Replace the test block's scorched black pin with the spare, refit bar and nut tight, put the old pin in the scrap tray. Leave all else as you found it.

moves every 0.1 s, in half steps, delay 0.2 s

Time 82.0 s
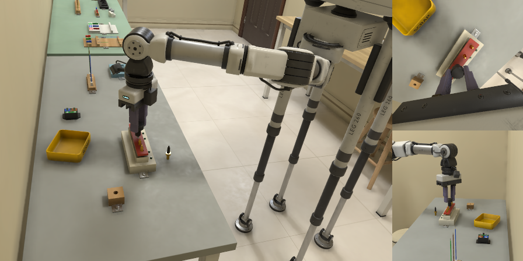C533 R473628444500600500540500591028e564572440

R500506500
hold
hold
R501504498500548500500
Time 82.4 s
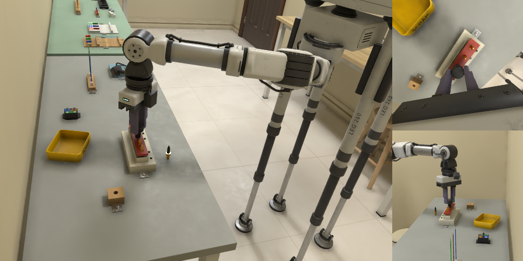C533 R473629444500600500540500591028e564573440

R501504498500596500500e500512496
R500504500500616500500
R500504500502618501500e498516495
R500504500502618501500
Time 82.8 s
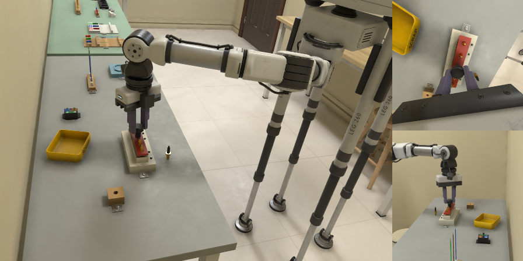C533 R473629444500600500589500546028e564575439

R500504500502618501500e500516496
R500504500502620501500
R500502500502620501500e497514497
R501502498503618499500
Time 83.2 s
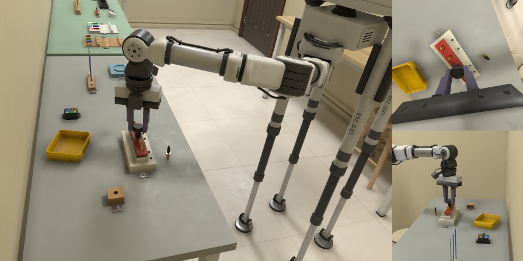C533 R473629444500600500596500472028e564578438

R501502498502618501500e502512496
R501502498502618501500
R500502500502618501500e499512497
R500502500502618501500
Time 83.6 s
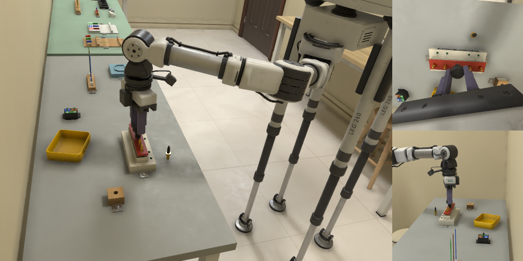C533 R473629444500600500529500404028e563581438

R501502498502616501500e499508497
R501502498503616499500
R501500498503618499500e498510499
R501500498503618499500
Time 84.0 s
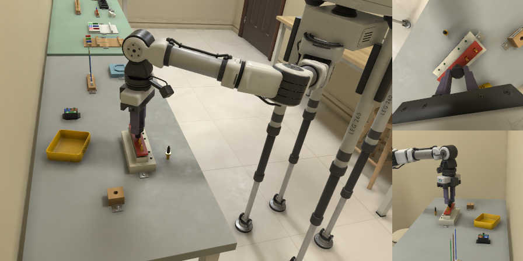C533 R473629444500600499445499417028e563583437

R501500498503616499500e500506500
R501500498503616499500
R501500498501618498500e500506500
R501500498501618498500
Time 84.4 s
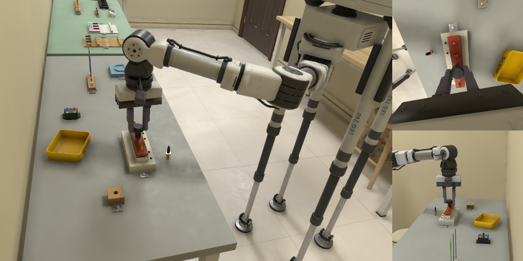C533 R473629444500600500401500489028e563585437

R501500498501616498500e497502501
R501500498501616498500
R501500498500618500500e498504499
R499498497500618500500
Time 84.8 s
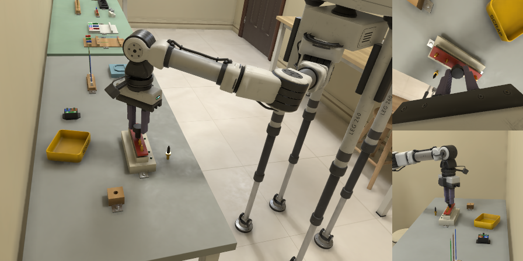C533 R473629444500600500421500561028e563586437

R499498497501608498511e499502502
R499500497500568500500
R498500499500524500500
hold
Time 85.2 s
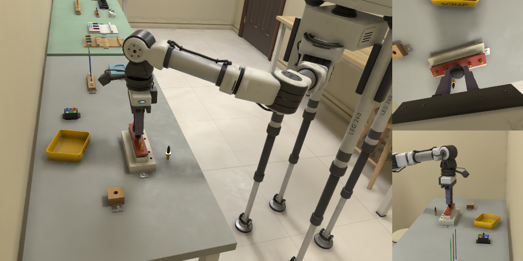C533 R473629444500600500482500598028e563587437

R499500502500492500500
R502500501500452500500
R502500501500408500500e500494500
R500500500500388500500
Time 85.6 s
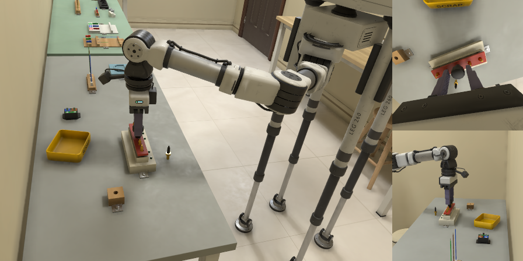C533 R473629444500600500469500595039e563587437

R500498500498384499500e499490502
R500500500498382499500
R500500500500382500500e502492501
R500500500500384500500
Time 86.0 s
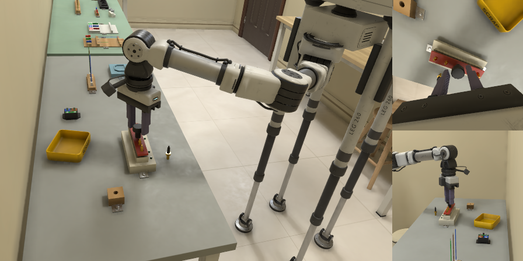C533 R473629444500600500404500528039e563586437

R500500500498384499500e504488502
R500500500498384499500
R500500500500384500500
R500500500500382500500e502494501
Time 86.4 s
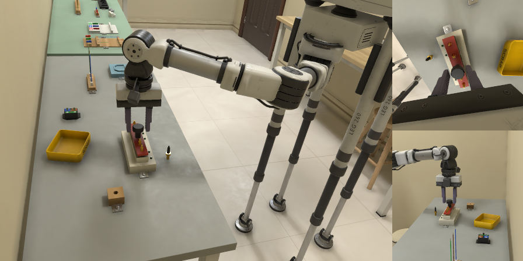C533 R473629444500600499411500454039e563584437

R500500500498382499500
R500500500498384499500e501488503
R500500500500384500500
R501500498500384500500e502488501
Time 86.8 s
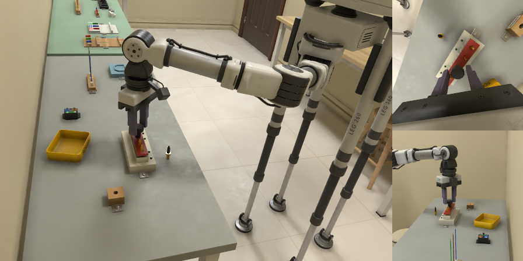C533 R473629444500600500478500402039e563582438

R500500500500384500500
R500500500498382499500e501488503
R500500500498382499500
R500500500500384500500e499488502
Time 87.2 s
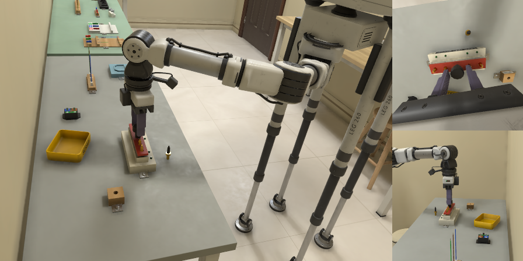C533 R473629444500600500561500421039e563580438

R500500500500384500500
R500500500500384500500e504488502
R500500500500384500500
R500500500498382499500e505482504
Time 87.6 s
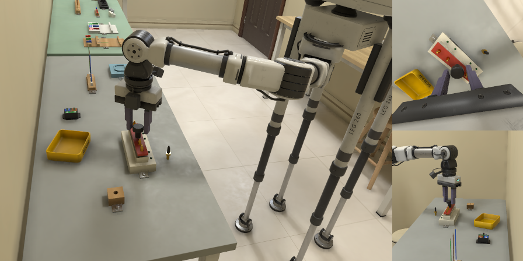C533 R473629444500600501600500507039e564578438

R500500500498382499461
R500500500498384499500e502482505
R500500500500392500500
R500500500500432500500
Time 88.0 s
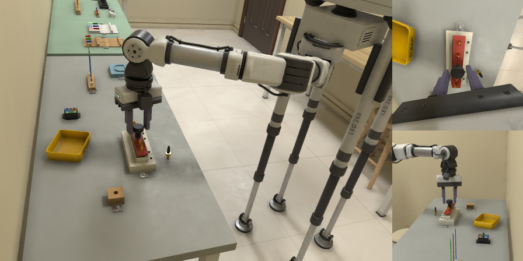C533 R473629444500600500567500574035e564574439

R500500500500476500500
hold
hold
R500502500500548500500e498504499
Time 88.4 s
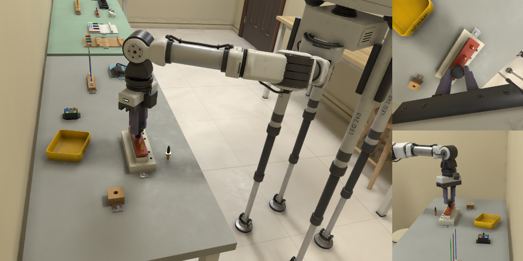C533 R473629444500600500542500591028e564574439

R500500500500598500500
R500500500502616501500e500514496
R500500500502616501500
R500500500502616501500e497514497
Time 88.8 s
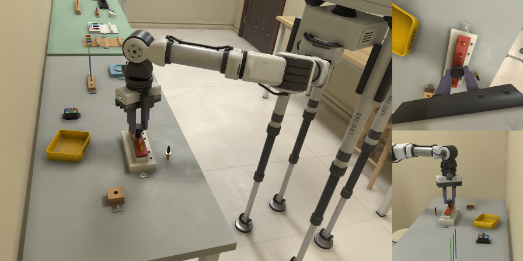C533 R473629444500600500590500545028e564575439

R499500502502618501500
R501500503502618501500e500516496
R502500501503616499500
R502500501503616499500e501510498
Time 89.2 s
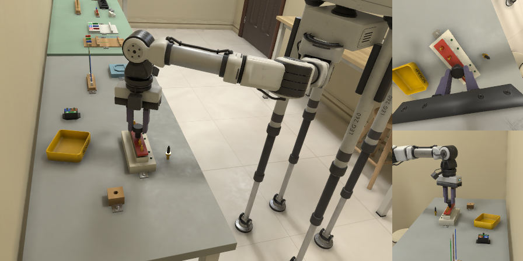C533 R473629444500600499591500460028e564579438

R502500501503618499500
R502500501503618499500e498508499
R502500501503616499500
R502500501503616499500e501510498
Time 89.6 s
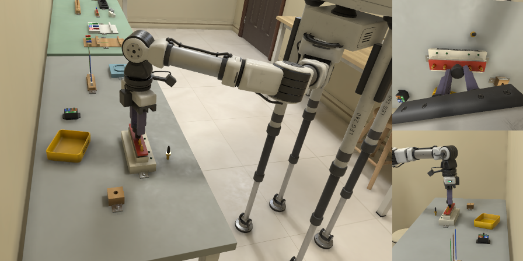C533 R473629444500600499538500407028e563581438

R503500499503618499500
R503498499503618499500e501508498
R503498499503616499500
R503498499503616499500e498506499
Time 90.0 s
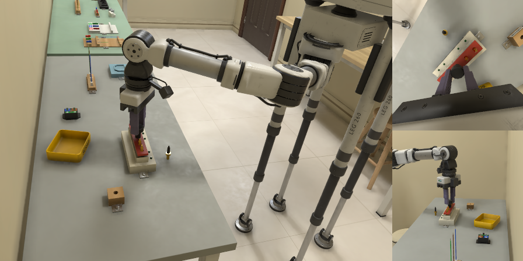C533 R473629444499600499443499418028e563583437

R503498499503616499500
R502498496501616498500e497506501
R502498496501618498500
R502498496501618498500e497502501
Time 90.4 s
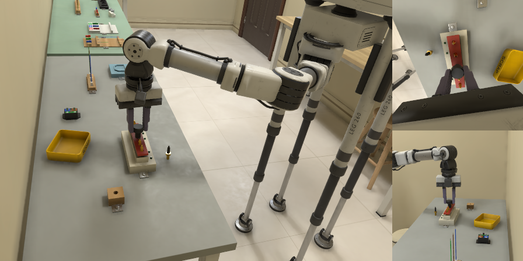C533 R473629444499600500402499480028e563585437

R502498496501616498500
R500498496501616498500e499500502
R499498497500616500500
R499498497500616500500
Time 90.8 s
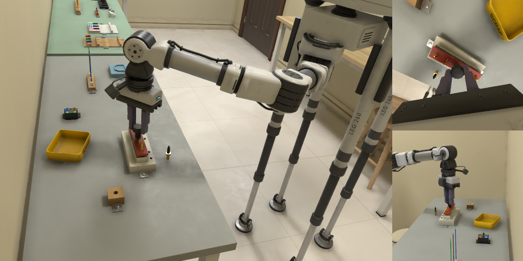C533 R473629444500600500429500571028e563586437

R499498497500610500511e497502501
R499498497500568500500
R499498497500524500500
hold
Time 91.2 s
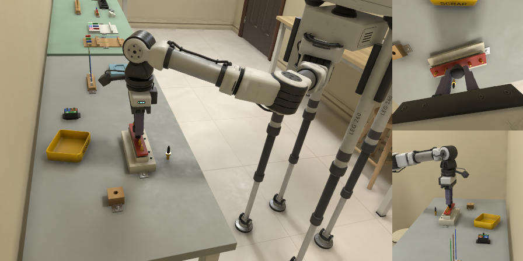C533 R473630444500600500483500599028e563587437

hold
hold
R499502502500492500500
R499500502500452500500
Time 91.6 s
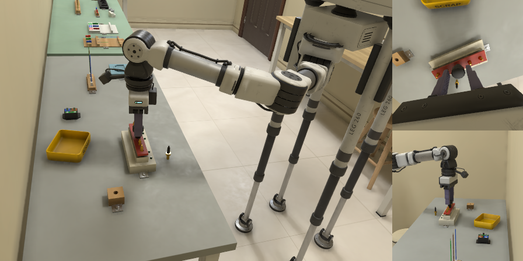C533 R473629444500600500484500599039e563587437

R500500500500408500500e500496500
R500500500500388500500
R500500500498384499500e502492501
R500500500498382499500
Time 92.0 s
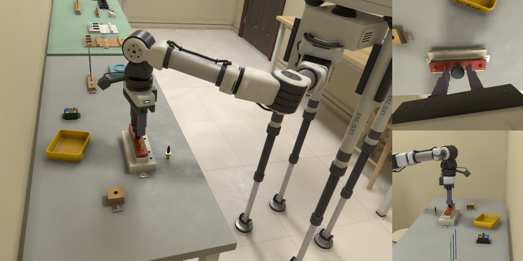C533 R473629444500600500426500567039e563587437

R500500500498382499500e504488502
R500500500500384500500
R500500500500384500500
R500500500498382499500e502494501
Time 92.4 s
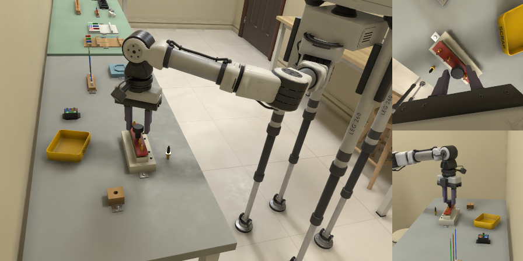C533 R473629444500600500401500486039e563585437

R500500500498382499500
R500498500500384500500e502490501
R500502500500384500500
R501500498498384499500e504488502
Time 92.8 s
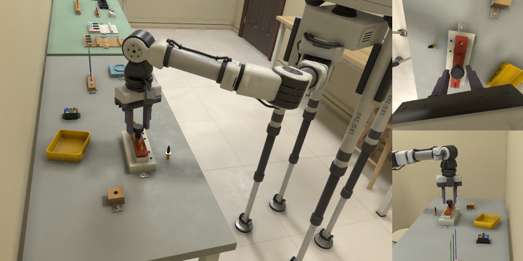C533 R473629444500600500438500421039e563584437

R500500500498384499500
R500498500500384500500e499488502
R500502500500382500500
R500500500500382500500e504488502
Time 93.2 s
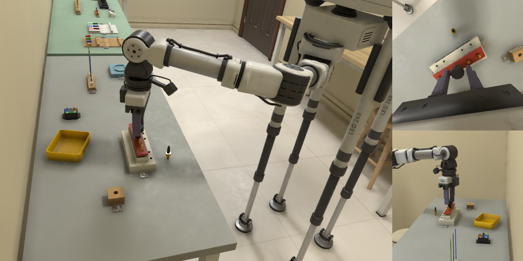C533 R473629444500600500531500405039e563582438

R500500500500384500500
R500498500498384499500e501488503
R500500500498384499500
R500500500500384500500e501486503
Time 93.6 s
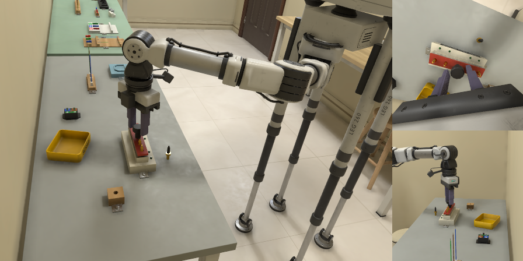C533 R473629444500600500588500453039e564579438

R500502500500382500500
R500500500500382500500e503484503
R500500500500384500461
R502500501498384499500e503484503
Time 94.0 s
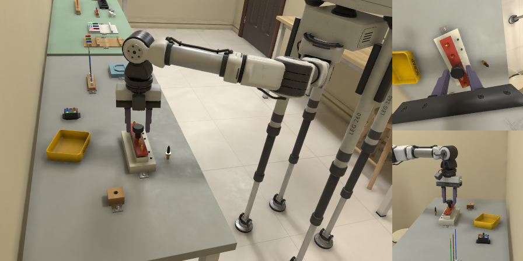C533 R473629444500600500588500548039e564577439

R500500500498392499500
R500500500500432500500
hold
R500500500500496500500
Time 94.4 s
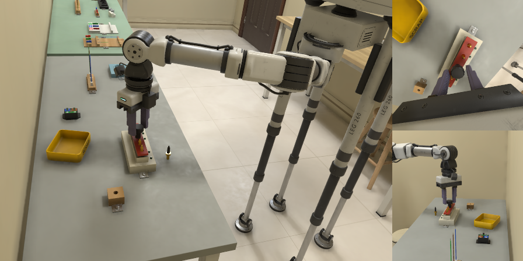C533 R473629444500600500544500590029e564574439

hold
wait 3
R500500500500548500500e500502500
R500500500500598500500
R500500500502616501500e500514496
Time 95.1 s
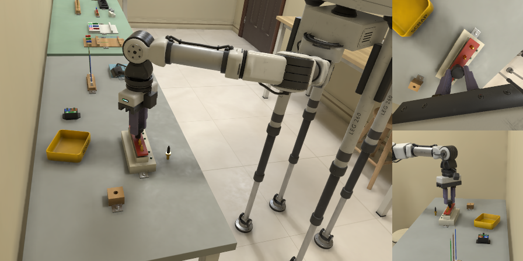C533 R473629444500600500546500589028e564574439

R500500500502616501500
R500500500502616501500e502512496
R500500500502618501500
R500500500502618501500e499512497
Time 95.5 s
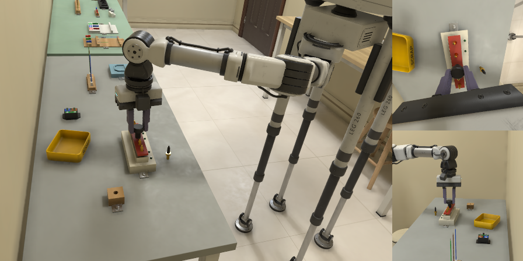C533 R473629444500600500599500513028e564577438

R502500501503616499500
R502500501503616499500e496512498
R502500501503616499500
R502500501502618501500e499510497
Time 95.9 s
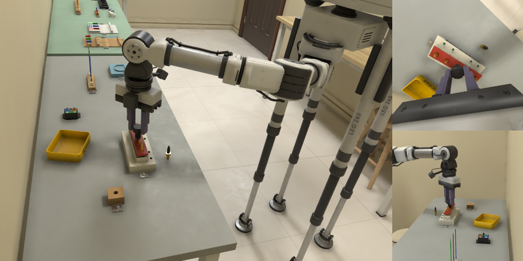C533 R473630444500600500573500432028e563580438

R502500501502618501500
R502500501503616499500e498508499
R503500499503616499500
R503498499503618499500e501508498
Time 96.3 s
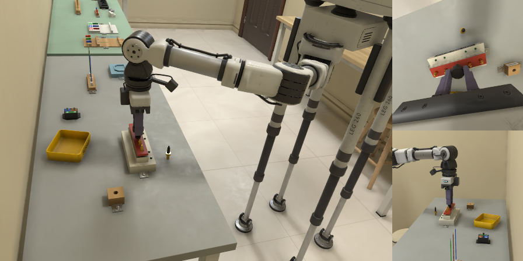C533 R473630444500600499505499400028e563582438

R503498499503618499500
R503498499503616499500e498506499
R501498498503616499500
R501498498503616499500e496508500
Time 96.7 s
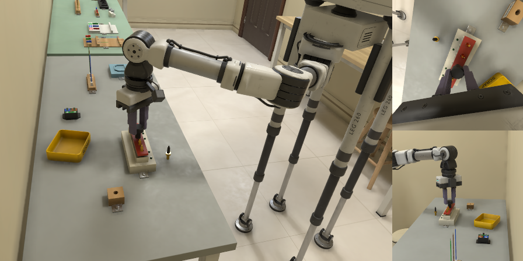C533 R473630444499600499420499441028e563584437

R501498498501616498500
R501498498501616498500e497504501
R501498498501616498500
R501498498501618498500e499498502
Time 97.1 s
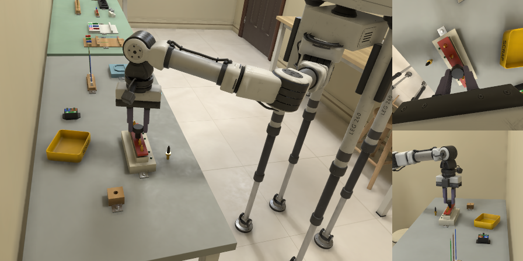C533 R473630444499600500401499513028e563586437

R501498498500618500500
R499498497500616500500
R499498497500608500511e497502501
R498498499500568500500
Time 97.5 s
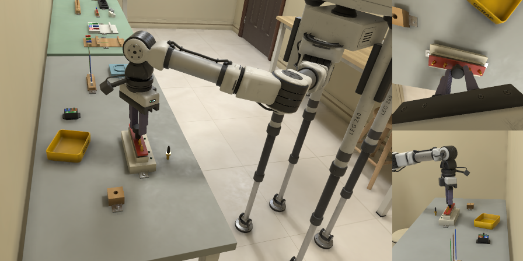C533 R473630444500600500446500584028e563588437

R498498499500524500500
R498498499500504500500
R500500500
hold
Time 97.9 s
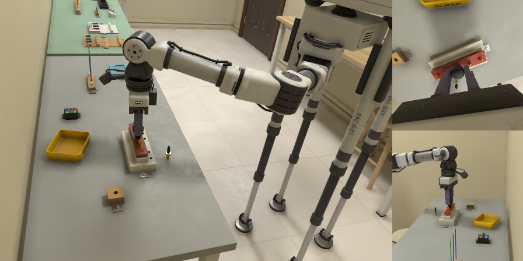C533 R473630444500600500485500599039e563587437

R500500500500492500500
R500500500500452500500
R500500500500408500500e500496500
R500502500500386500500
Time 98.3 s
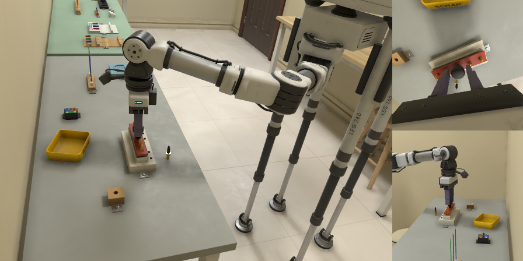C533 R473629444500600500470500596039e563587437

R500500500498384499500e499492502
R500500500498384499500
R500498500500382500500e502492501
R500500500500382500500
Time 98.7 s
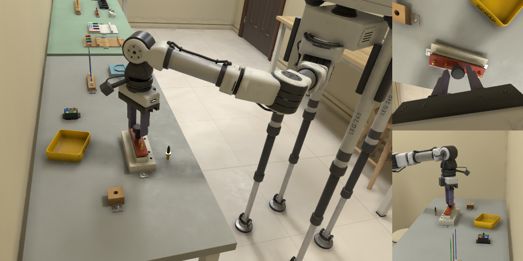C533 R473630444500600499408500540039e563586437

R500500500498384499500e499490502
R499500502498384499500
R502500501500384500500e500492500
R502502501500384500500
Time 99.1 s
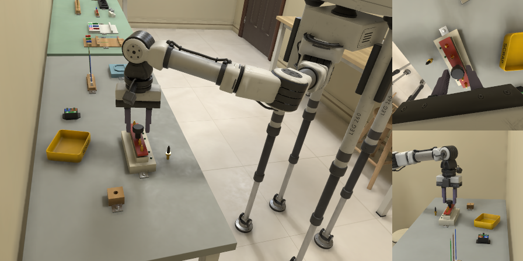C533 R473630444500600500406500465039e563585437

R501500498498382499500e499490502
R500500500498382499500
R500500500500384500500e502490501
R500500500500384500500
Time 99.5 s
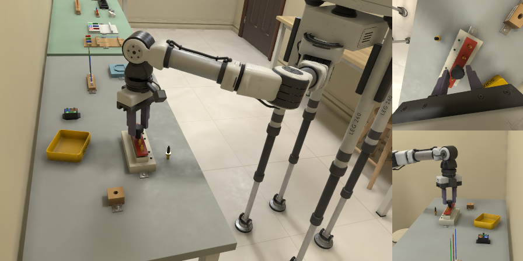C533 R473630444501600500478500403039e563583437

R500498500498384499500e504490502
R500500500498384499500
R500500500500384500500e504486502
R500500500500382500500
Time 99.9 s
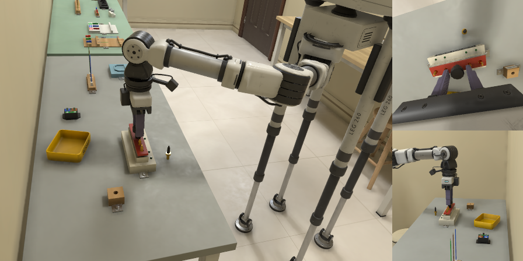C533 R473630444500600500551500414039e563581438

R500500500498382499500e501488503
R500502500498384499500
R500500500500384500500e504486502
R500500500500384500500
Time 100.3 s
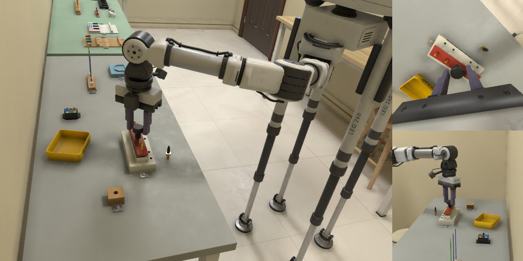C533 R473630444500600500600500495039e564579438

R500498500498384499461e502482505
R500500500498382499500
R500500500500390500500e503484503
R500500500500432500500
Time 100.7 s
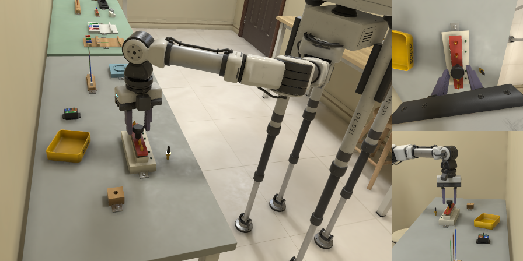C533 R473630444500600500576500566039e564576439

R500502500500476500500
hold
hold
R500502500500550500500
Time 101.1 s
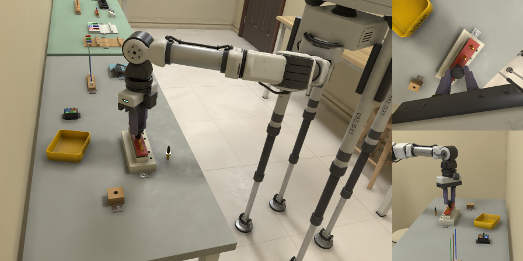C533 R473630444500600500542500591028e564574439

R500502500500598500500e502514496
R500500500502616501500
R500500500502618501500e502514496
R500500500502618501500
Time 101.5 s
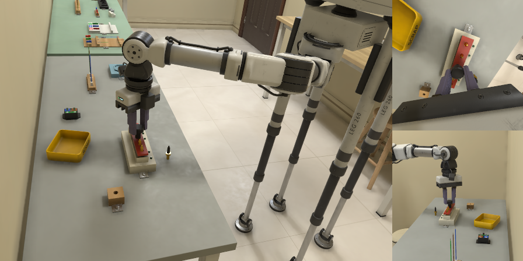C533 R473630444500600500578500562028e564577439

R500500500502616501500e502512496
R500500500502616501500
R500500500502616501500e499510497
R500500500502616501500
